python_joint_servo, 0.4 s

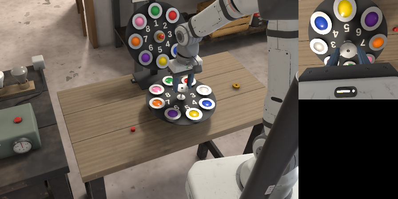R joints -23 14 123 0 43 9, 442 160 133, 0 0 -100, -23 97 0, 47. Torso joints 451. Camera -356 446 847, 72 -15 -68, -18 -98 2
arm.servo_j([-0.396, 0.242, 2.143, 0.000, 0.755, 0.162])
arm.gripper.move(0.047)
torso.move(0.451)

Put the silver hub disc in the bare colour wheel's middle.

arm.servo_j([-0.393, 0.254, 2.152, 0.000, 0.734, 0.159])
arm.gripper.move(0.039)
